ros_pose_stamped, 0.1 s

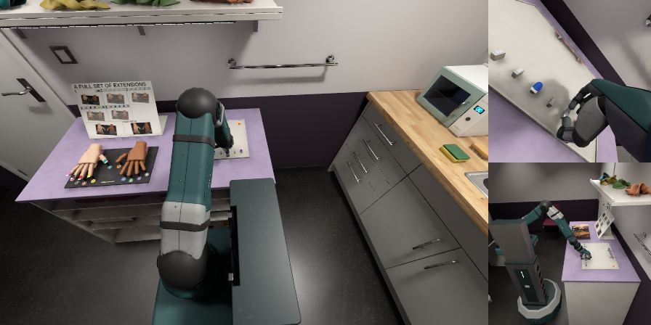R -24 -587 17, -9 0 -100, -3 -100 0, 9, tips 17 29 106, 18 63 108, 7 43 69. Base. Head -94 52. Camera -65 98 781, -4 -62 -78, -100 7 0
pose: {position: {x: -0.0241, y: -0.5866, z: 0.0172}, orientation: {x: -0.999, y: 0.017, z: 0.047, w: 0.001}}
gripper: {position: 0.0093}
thumb: {thumb_x: 0.0174, thumb_y: 0.0286, thumb_z: 0.1062}
index: {index_x: 0.0177, index_y: 0.0626, index_z: 0.1081}
middle: {middle_x: 0.0065, middle_y: 0.0433, middle_z: 0.0694}
base: {forward: 0.0000, left: 0.0000, turn_left: 0.000}
head: {pan: -1.637, tilt: 0.901}

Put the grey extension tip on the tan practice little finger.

pose: {position: {x: -0.0242, y: -0.5867, z: 0.0177}, orientation: {x: -0.999, y: 0.017, z: 0.048, w: 0.002}}
gripper: {position: 0.0072}
thumb: {thumb_x: 0.0174, thumb_y: 0.0295, thumb_z: 0.1057}
index: {index_x: 0.0181, index_y: 0.0600, index_z: 0.1072}
middle: {middle_x: 0.0065, middle_y: 0.0433, middle_z: 0.0693}
base: {forward: -0.0002, left: 0.0000, turn_left: 0.000}
